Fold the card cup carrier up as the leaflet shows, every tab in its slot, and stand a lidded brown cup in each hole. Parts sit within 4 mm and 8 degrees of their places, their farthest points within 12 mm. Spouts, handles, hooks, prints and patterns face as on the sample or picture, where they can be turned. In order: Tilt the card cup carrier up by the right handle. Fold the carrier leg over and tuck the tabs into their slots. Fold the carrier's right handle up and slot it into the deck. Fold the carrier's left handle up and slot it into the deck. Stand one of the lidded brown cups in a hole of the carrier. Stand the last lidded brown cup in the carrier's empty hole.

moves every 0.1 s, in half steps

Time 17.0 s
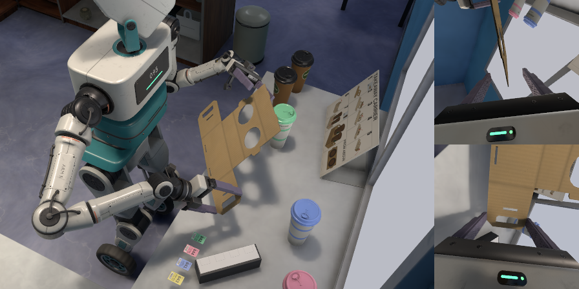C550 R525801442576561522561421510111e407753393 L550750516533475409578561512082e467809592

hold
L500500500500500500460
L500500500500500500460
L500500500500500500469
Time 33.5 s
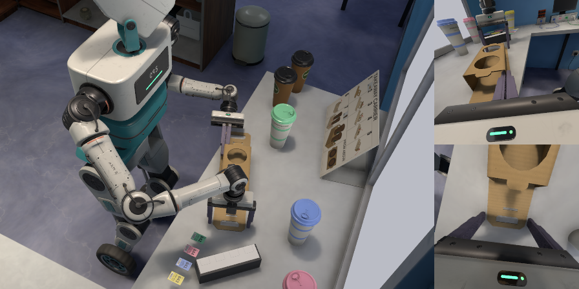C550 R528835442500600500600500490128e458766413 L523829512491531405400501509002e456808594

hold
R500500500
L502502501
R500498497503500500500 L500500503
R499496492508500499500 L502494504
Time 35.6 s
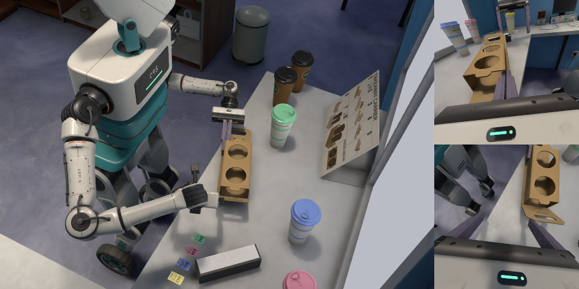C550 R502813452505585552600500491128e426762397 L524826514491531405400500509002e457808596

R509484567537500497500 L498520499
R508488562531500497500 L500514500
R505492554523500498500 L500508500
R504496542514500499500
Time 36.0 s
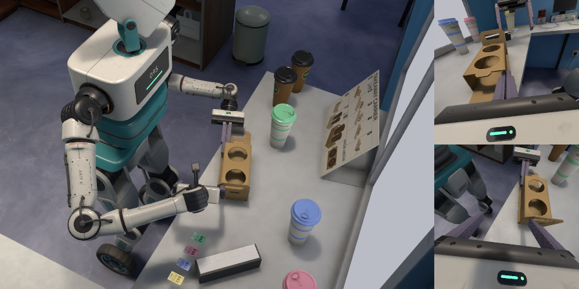C550 R503811464507573568600500490128e426767399 L523828513491531405400500509002e456808595

R503498531
R500498518
R501500508
R499500502
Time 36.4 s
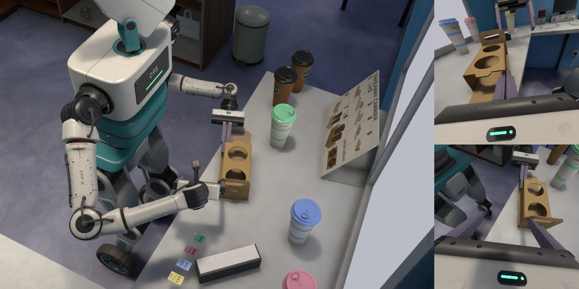C550 R503811467507572569599500489128e426768400 L524828514491531405400500509002e456807596

R500500497
R500500497
hold
hold
L501500498500500500540
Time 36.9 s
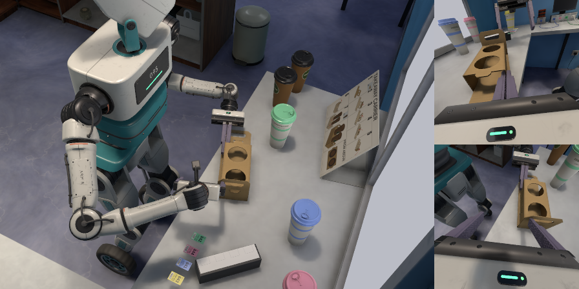C550 R503811467507572569599500490128e426768400 L523828514491531405400500509002e456808596

L501500498500500500540
L500500500500500500540
L498500499500500500540
L500500500500500500540
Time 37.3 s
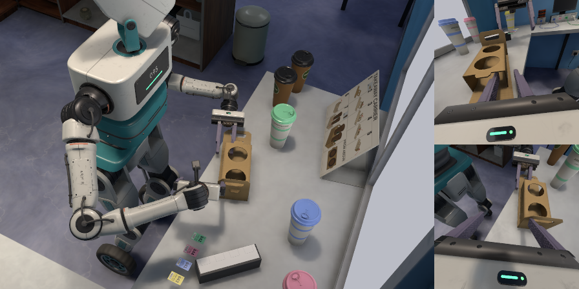C550 R503811467507572569600500490128e427768400 L523828513491531405400500509042e456808595

L500500500500500500540
L500502500500500500540
L500502500500500500540
L500500500500500500540
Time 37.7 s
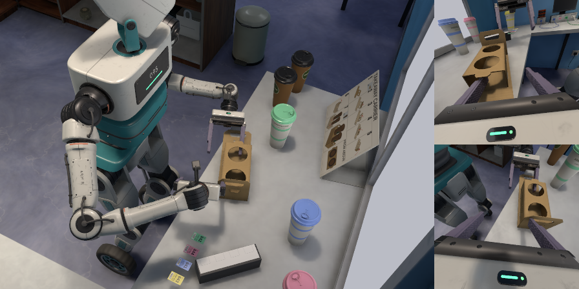C550 R503811467507572569600500490128e427768400 L523829513491531405400500509119e456808595

hold
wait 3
L500500503
L502498510503500500500
L505492525
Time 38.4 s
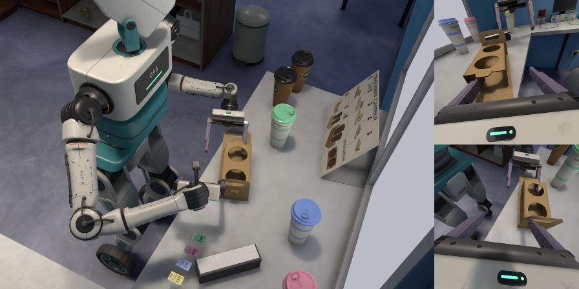C550 R503811467507572569600500490128e427768400 L524828514491532406400501509128e457807596

L509488542506500500500
L515486560508500499500
L525486570511500499500e522490536
L533488572514500499500e533490535
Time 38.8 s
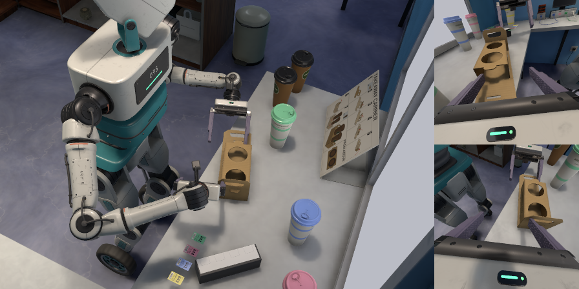C550 R503811467507572569600500490128e427768400 L527825526492537408400500509128e459806603

L540498565517500499500e541488535
L543516554518500500500e542488530
L538528542518500500500e536490520
L523536525514500499500
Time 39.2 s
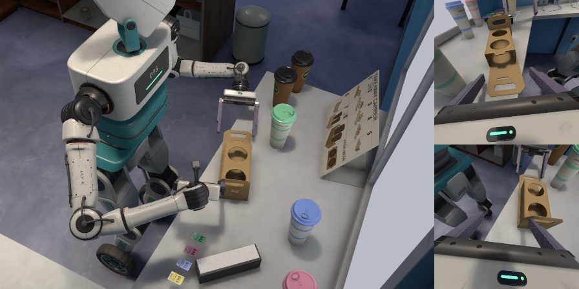C550 R503811467507572569600500490128e427768400 L536828538492549413400500509128e468803609

L511532512510500498500
L505520504
L502510501
hold
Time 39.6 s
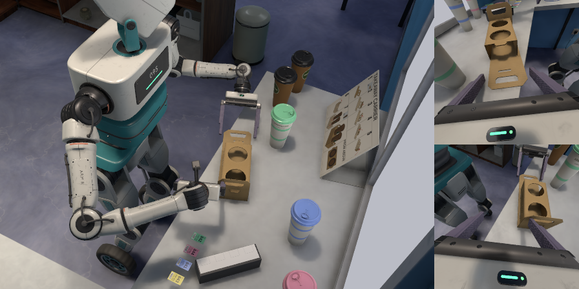C550 R503811467507572569600500490128e427768400 L537833540492553415400500509128e469803610

hold
L500500500502500501476
hold
hold
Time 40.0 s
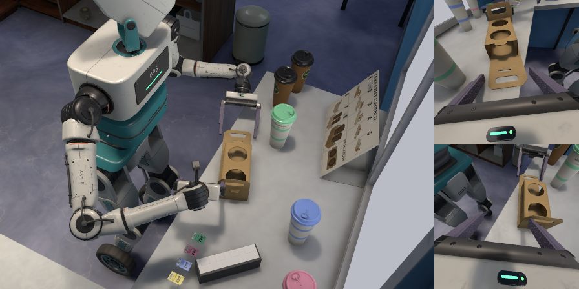C550 R503811467507572569600500490128e427768400 L537833540492553416400500509128e469803610

hold
hold
hold
hold
L500492497511500499500
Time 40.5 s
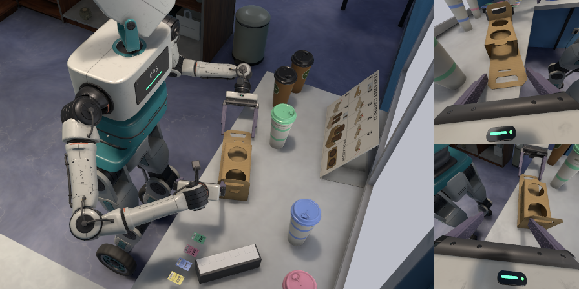C550 R503811467507572569600500490128e427768400 L537833540492553416400500509111e469803610

L500482494525500498490
L499470489539502497500
L499464486548502496500e562488510
L499464483552500494500e582484501
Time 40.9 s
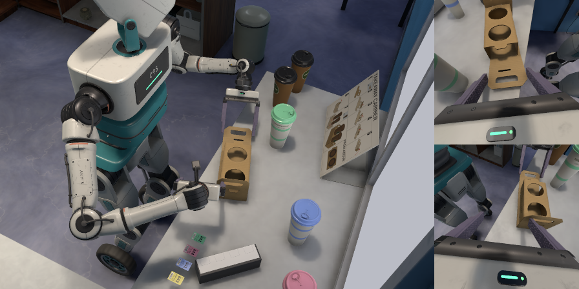C550 R503811467507572569599500490128e426768400 L537827538493575434401500510111e477800613

L497464479552500494500e607470501
L496468476552500497500e627454489
L498472475552498497500e632450464
R500502500 L496476473548498496500e617454441
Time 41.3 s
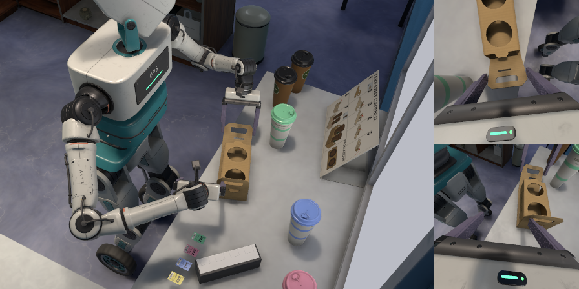C550 R503810467507572569599500490128e426768400 L537820534497595470400500510111e503792609

L498480472542500496500e600456430
L496482471538500498500e599434434
L496486471539500497500e603406440
L495488472539500497500e593394432
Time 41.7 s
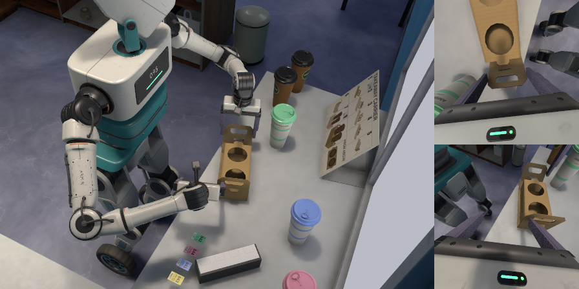C550 R503811467507572569599500490128e426768400 L536816528501600503400500510111e526777595

L494492469541500498500e576394410
L496494468547500497500e558396384
L496496468545500496500e535408378
L496500471539500497500e512430390
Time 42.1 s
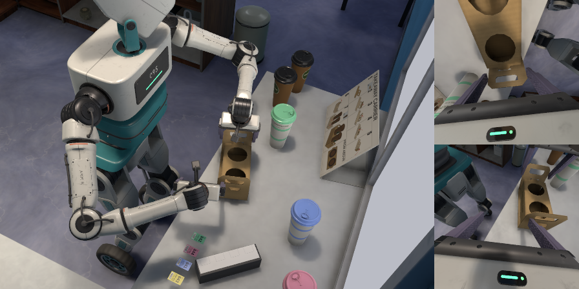C550 R503811467507572569599500490128e426768400 L535814522504592538400500509111e539755571

L498502475531502497500e497448407
L498504480524502499500e491464424
L500506484516500500500e489476444
L500506487510500501500e490488463
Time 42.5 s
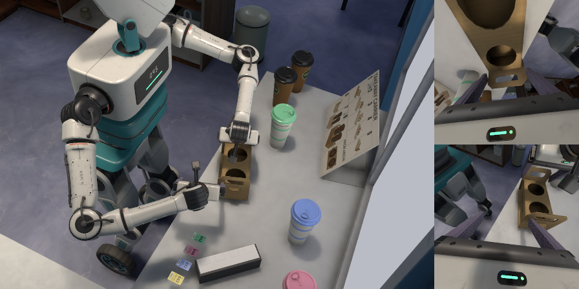C550 R503811466507572569599500490128e426768400 L535814517506582557400500509111e537746553

L499504492504500501500e494496482
L500504494
L498504496497500500500
L498504496
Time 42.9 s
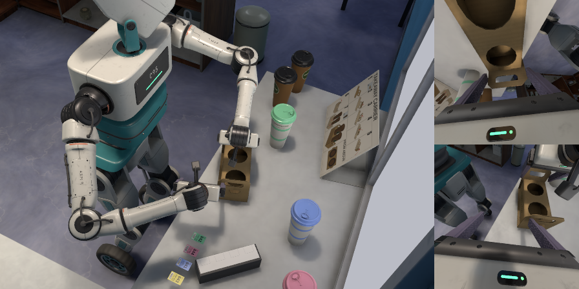C550 R503811466508572569599500489128e426768399 L535814517506580560400501510111e536745550

L498504496496500502518
R497486495503498500500
R496464476504504498500 Le501494498
R499442452507512498500
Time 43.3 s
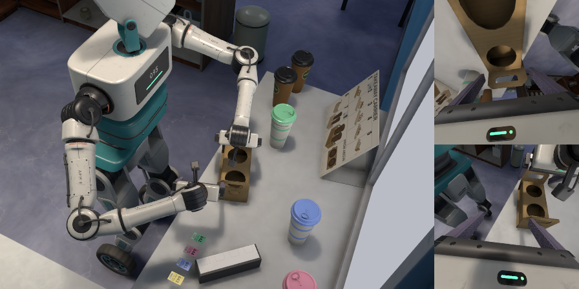C550 R503807464509571570599500487128e424767398 L535814516506581559400501510128e537744550

R495424438510520498500 L498496499e501486498
R494412432513526497500 L500482503497498500500e506468505
R497406432514530496500 L500462506494496500500e510454513
R497410438514532496500 L504440511490492502500e516432531
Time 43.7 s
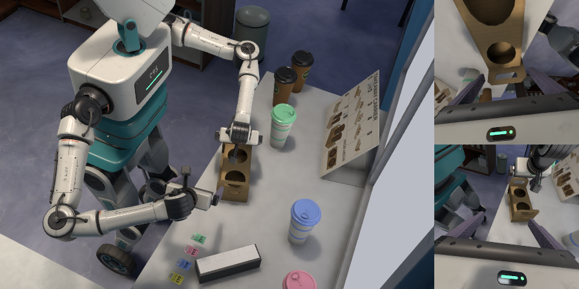C550 R502789450524565572595499469128e412756394 L535810517505582557400501508128e538738551

R498422446514532496500 L506420518485488503500e516408550
R498442462511526496500 L508410530479484500500e515414578
R502460476508518496500 L512404539473478498500
R502480488504510498500 L517410551467474499500
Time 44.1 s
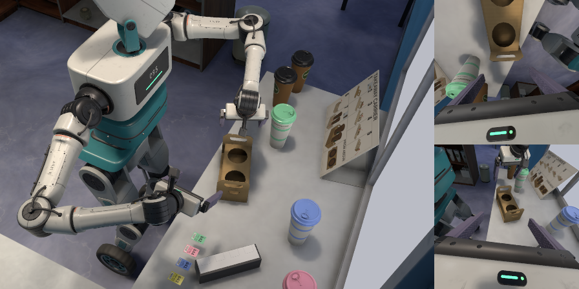C550 R502775441540558571587500451128e401748393 L537791523499590543400501496128e541721568

L521420562463470498500
L525432570460468495500
L528442576460468492500
R500500500 L530452583461468488500
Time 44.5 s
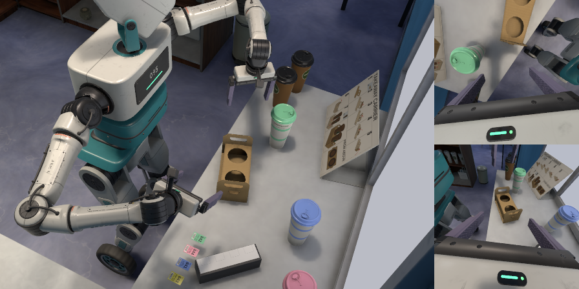C550 R502774440541557571586500449128e400747393 L542776537497599513404501473128e537717603

L533462588462466486500
L538472592462466483500
L539482593463468482500
L539492593465468479500
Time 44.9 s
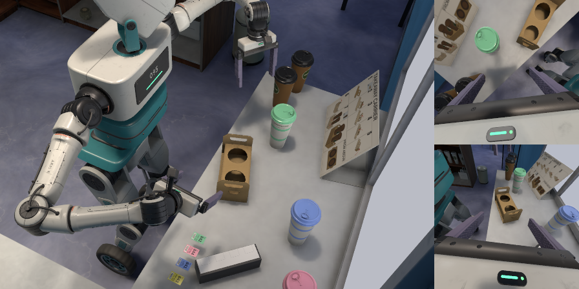C550 R502774440541557571586500450128e400747393 L550769557510598484413501450128e517724634

L541502592465466476500
L542510590467466475500
L542518587469468471500e355552558
L540528580470468470500e359550538
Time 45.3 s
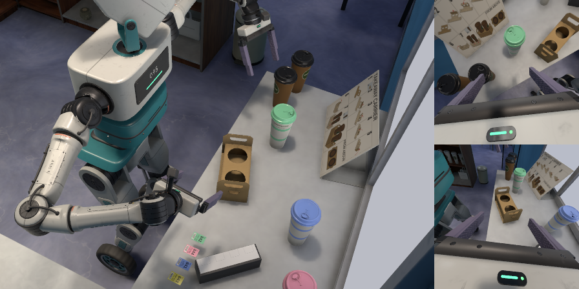C550 R502774440541558571586500450128e400747393 L559771576535587465428501430128e487736652

L540536573472468468500e364548522
L540548565474468468500e383540506
L539560556479470469500e403534497
L534566544483476473500e430526493
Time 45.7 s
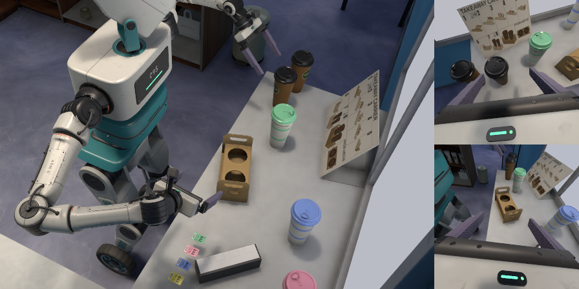C550 R502774440541558571586500450128e400747393 L568782590562569461447500415128e462745654

L528564532487482478500e460522492
L520554520492486485500e478518495
L512540510496492492500e493514496
L507524504498496496500
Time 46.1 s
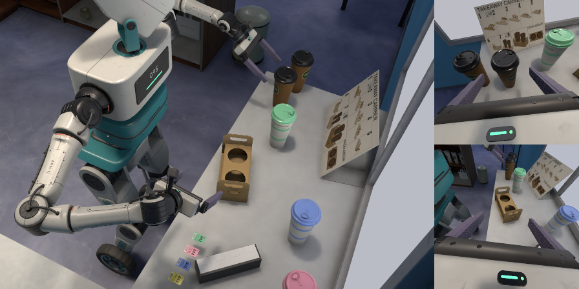C550 R502774440541558571586500450128e400747393 L572793595573558464456500410128e456749653

hold
hold
L501502498500500500464
L514510493
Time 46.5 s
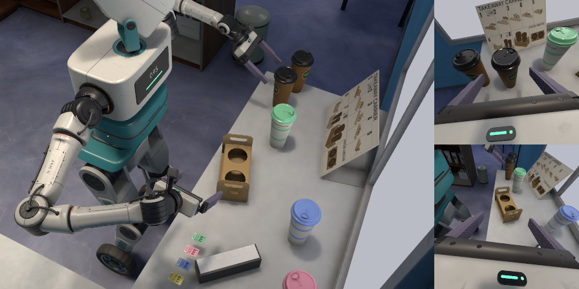C550 R502774440541558571586500450128e400747393 L573795595574557464456500410128e456749653

L526520488
L538530482
L545534478
L545536478
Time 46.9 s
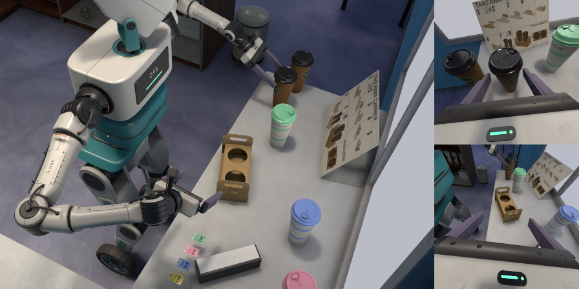C550 R502774440541558571586500450128e400747393 L580801592574557464456500410092e466751653

L542532481
L531524484e549490497
L519516490
L508510496
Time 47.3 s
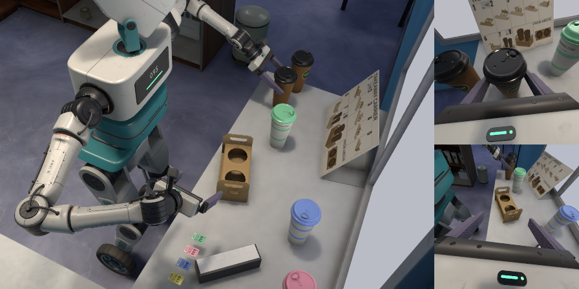C550 R502774440541558571586500450128e400747393 L587806588574557464456500410092e476750652

hold
hold
L500498500502500501497
hold
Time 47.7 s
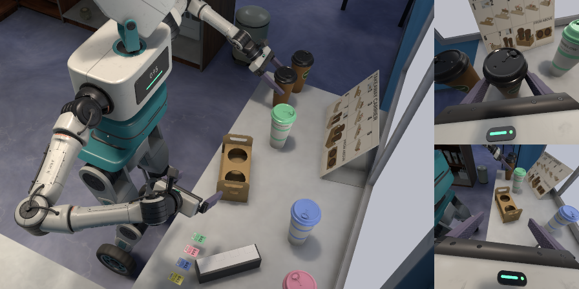C550 R502774440541558571586500450128e400747393 L588806588574557465457500410091e477750652

hold
L500500500500500500497
hold
L500500500500500500497
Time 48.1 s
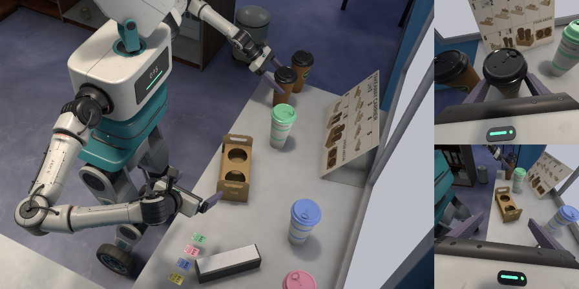C550 R502774440541558571586500450128e400747393 L588806588574558465457500410083e477750652

hold
L500500500500500500497
hold
hold
